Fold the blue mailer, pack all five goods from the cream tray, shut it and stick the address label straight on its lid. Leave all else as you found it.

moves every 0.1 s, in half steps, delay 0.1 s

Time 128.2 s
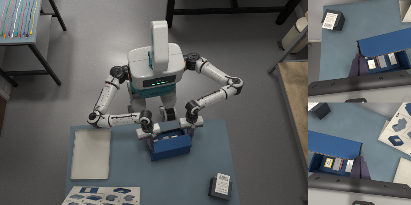C567 R508867328512590458404500472002e430833360 L565866342508590457402500482002e624815408

R508500503502520499500e520478496 L490500498498480501500
hold
L500500500
L500500500
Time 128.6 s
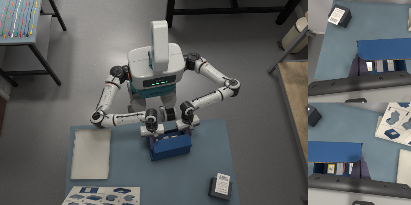C567 R509867329505590456401500488002e434828359 L563867342514590458406500467002e619813405

R502500499 L500500500500500500500
R503500497 L500500496 B499500500
R503500492 L501500491 B496500500
R503502488 L503500486 B493500500
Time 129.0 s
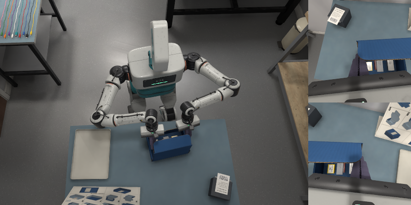C567 R509867328505590457401500488002e434828359 L563866341514590459405500467002e619813405

R504502485 L504500483 B491500500
R505500481 L504500479 B489500500
R505500476 L505500476 B488500500
R507500475 L506500473 B487500500
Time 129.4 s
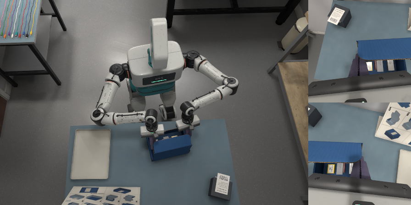C567 R509867328505590457401500488002e434828363 L563866341514590459405500468002e618813408

R508500473 L505500472 B486500499
R508500473 L505500472 B485500499
R506502473 L505500472 B485500500
R504500474 L504500474 B486500500
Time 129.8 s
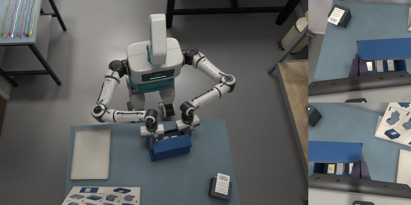C567 R509867328505590457401500488002e435828369 L563866341514590459405500467002e615814412

R506500478 L503500477 B488500500
R505500481 L504500479 B490500500
R504500483 L504500483 B491500500
R503500488 L503500486 B493500500
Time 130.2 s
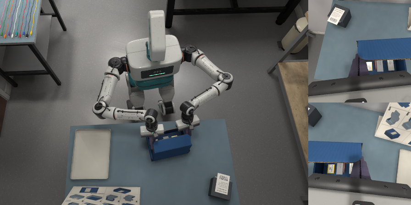C567 R509867329505590457401500488002e436829374 L563866342514590459405500468002e612815416

R502500495 B496500500
R501500497
L499500498
hold
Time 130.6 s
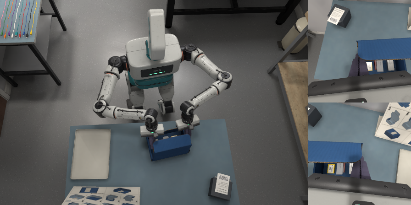C567 R509867329505590457401500488002e436829375 L563866342514590459405500468002e611815417

hold
R501502502497500499500 L501502502
R498508512486500497500 L498508512486500497500
R497514523473500494500 L498516520473500494500
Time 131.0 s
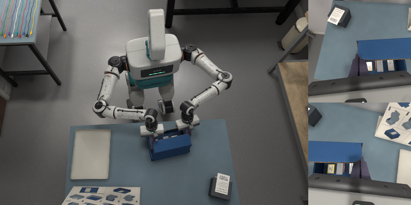C567 R509867329506589455401500488002e436829375 L563867342514589457405500468002e611815417

R494518531468498492500 L495520528468498492500
R494520531469498494500 L495522528468498492500
R493524529467498494500 L496526530468502492500
R493526529467496494500 L497528529468504492500
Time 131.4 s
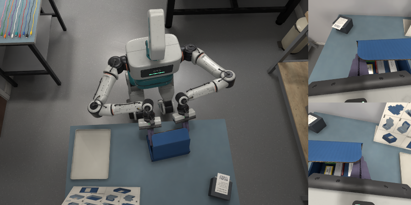C567 R508871335511574434401503487002e427834377 L561871348520574436405497468002e617818421

R493528525469496494500 L497530528470504491500e504522498
R492528523472496495500 L495530524472504490500e497520493
R493532520474496496500 L496532521475504491500
R495534519477496497500e492530506 L498536520477504492500
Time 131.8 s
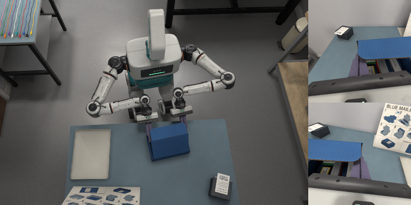C567 R506877341517554417402504483002e422841379 L561877354522554418404496472002e618823421

R494536518480496498500e499530507 L497538519479504492500
R496538515480496498500e499534507 L498540516482502493500
R497540512482496499500e501534506 L498542512484502494500
R498538510485498500500 L499540509488504492500
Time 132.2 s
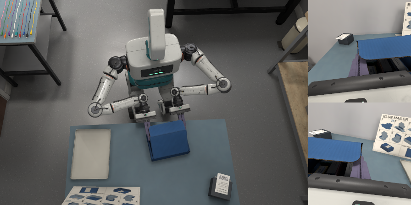C567 R505884345520534408402503479002e421849381 L560883357523534409403497475002e615831417

R498526505494498501500 L501528506496502495500
R499512503505498502500 L500514500
R500494496516498506500 L502496495516502502500
R501480491523498508500 L503482492527502502500
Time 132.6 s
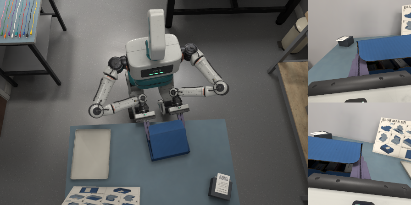C567 R505887346521527406402502478002e422854381 L560887358523527406403498476002e612837415

R502472488525498507500 L503474488528502503500
R503472488519498505516 L503474488521502504516
R502480490510500502500 L502482490512500502500
Le496486500
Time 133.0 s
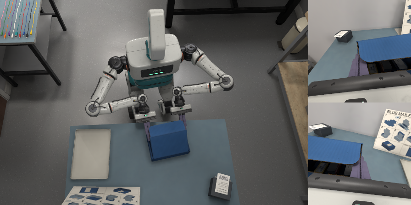C567 R505882344520546414403500477002e419846381 L561882357520546413403500477002e618828420

hold
hold
hold
R499502503502500499500 L499502503503500501500
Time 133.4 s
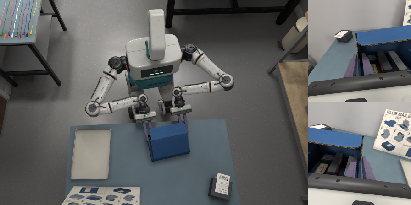C567 R505881343520546413403500478018e419845381 L561881356521546413403500477018e618826420

R496510521515500504500e501486497 L495510519514500503500
R492520538529500507500e501482497 L492518536527500506500
R485518537535498505500e481480506 L498520540533500510500
R473516524538498503500 L508516534533502512500
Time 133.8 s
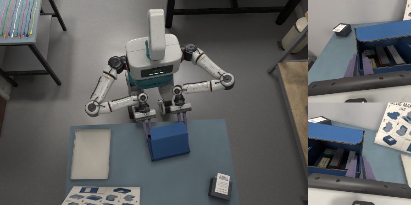C567 R504884349519559421403500477018e420843380 L560884362519558421403500477018e618825421

R459506507539500499500 L525506524530502515500
R451494493537498495500 L543498519530502520482
R458480479535496491500 L539494520527502523500
R469468468534496488500 L524494525524504525500
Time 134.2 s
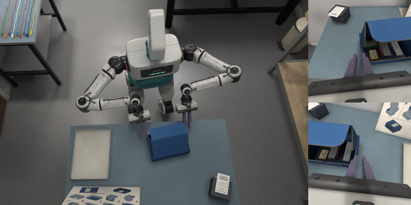C567 R495884349521578441403509477018e407839386 L566885367509576436403492478018e629823433

R482456458534496483500 L507494532520506526500
R492446451533494481482 L494494537519506529500
R507444449532494482500 L488494542517508530500
R524448449532492482500 L486494543517508530500
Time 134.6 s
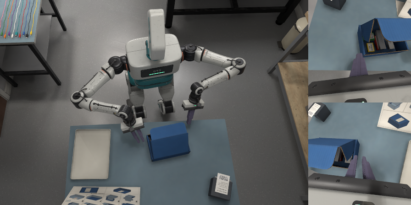C567 R491873339533587464406527478018e401834391 L567883375489585449405475480000e637824447

R539448453530490483500 L484494544517508530500
R550446459528492484500 L483492542517508530500e517510549
R564438477523492488500 L472492536519508529500e511504530
R570436496518492492500 L459492526519508524500
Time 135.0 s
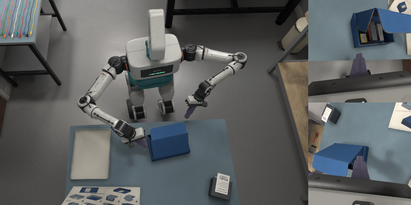C567 R499863331545588484412542479000e413831383 L564882383469586459411459481000e642827459

R546458502509496496500 L433492507518510516500
L417494490517510508500
L441498490512506502500
R497502499
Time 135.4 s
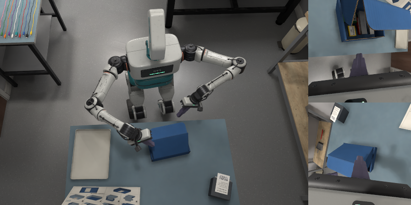C567 R509854330549587494414547479000e424827379 L548880385455586475415450481000e639826450

L500498500
hold
hold
hold
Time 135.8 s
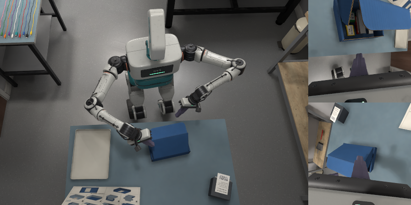C567 R509854330549587494414547479000e424827379 L547880385455586475415450480000e637825447

hold
R499502498
hold
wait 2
R541518509 L480500493501500502500
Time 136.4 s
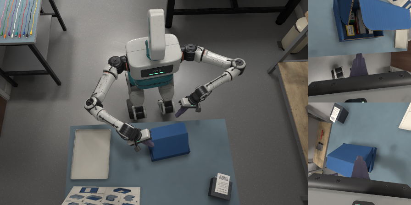C567 R509854330549587494414547480000e424827379 L547880385455586475415450480000e637825447

R581538517e538506488 L459502489503502501500
R593542519 L453502487504502500500e471486452
R585532520500502500500 L453500487504502500500e469486452
R572534521 L451500488503502501500e470490456
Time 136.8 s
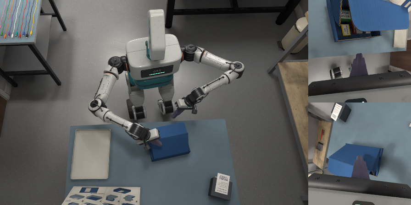C567 R520860332549587494414547480000e431828376 L542880383455586477415450481000e634824440

R558542519 L451504488503502503500e469494459
R533554512 L451502488503502503500
R509562507 L454502489503502501500
R499562507 L473500492
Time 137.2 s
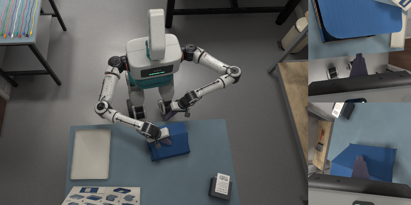C567 R535870337548587493414546480000e438831375 L530880380453586481416450480000e626822430

R497554508 L493500494503502501500
R498534505 L506508482508504503500
R498516501 L507518466511506504500
L508528462507506501500
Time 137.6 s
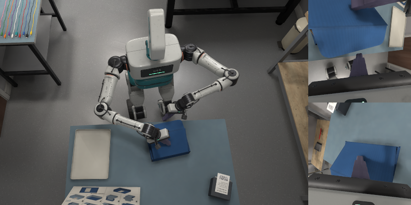C567 R535880339549587493414547480000e436837375 L527881378452587485416450480000e623823426

L509530466
L511520459
L512508451
L512498447
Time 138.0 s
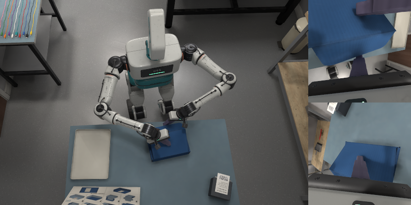C567 R535879338549587493414547480000e436837375 L528887371451587490415450481000e621828423

R497516508 L513492449e486496488
R498526510 L507500466e493498494
R497534512 L503510486e500500500
R497532508 L502518499
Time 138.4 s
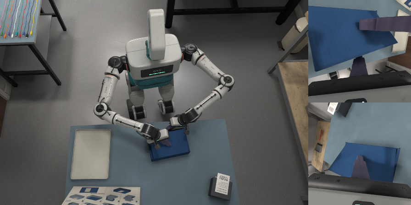C567 R535880338550586492414548480000e435837375 L530888362451587490415450481000e618829420

R499526503 L501520502
R498516501 L501514502
R498508501 L503502503
L507490521
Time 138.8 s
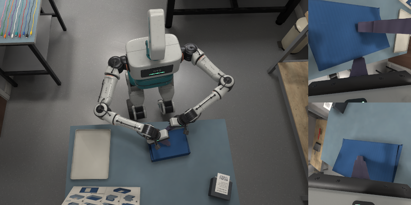C567 R535885339549587493414547480000e435839375 L530892363451587489415450481000e618830420

R498506501 L514478542497498499500
R497518503 L534464549493494499500
R496530506 L556454544486490497500
R497524503 L569450540483490496500
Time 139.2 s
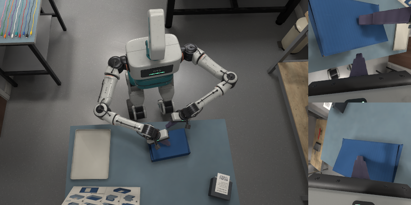C567 R535886339549587493414547480000e435840375 L534887370452587485416450480000e625827427

L570452535483490496500
L544470521489494496500
L514490507
hold
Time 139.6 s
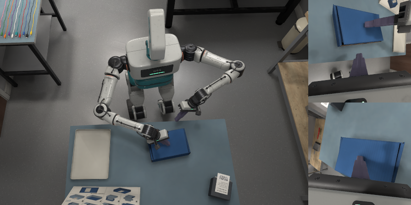C567 R535889340549587493414547480000e434842376 L546878377455585472416449480000e635825443

hold
R499510498 L513500460495490509530e505504507
R500518496500502500500 L527500421488478518500e507514510
R502522495 L537500408485474522500e511524515
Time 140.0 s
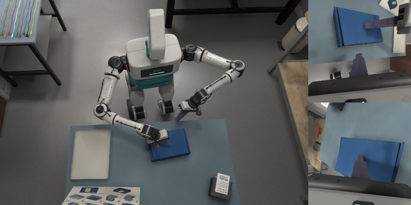C567 R535889340549587494414547480000e434842376 L548877374455584469417448479000e636825443

R502520495500502500500 L541500408485474522500e510526513
R502512495 L548498410485474522500e506524508
R501506497 L555498409485474522500e507520510
L562500410486472519500e506522508
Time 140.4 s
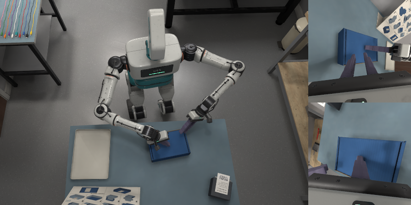C567 R535893339549587493414547482000e434843376 L557877354450572452432433470030e637830445

L568500414486474519500e505528507
R501502497 L574500418484474520500e502528506
L580500422484474520500e502526504
L582500428486476519500e499524498
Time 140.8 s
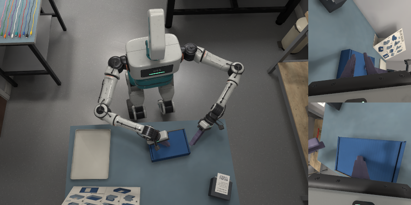C567 R535893339549587493414547482000e434843376 L572877335451558435450420466030e638835446

L586498431488476518500e497530499
L588498436488476518500e496532495
L590500442488476518500
L595500446487478516500
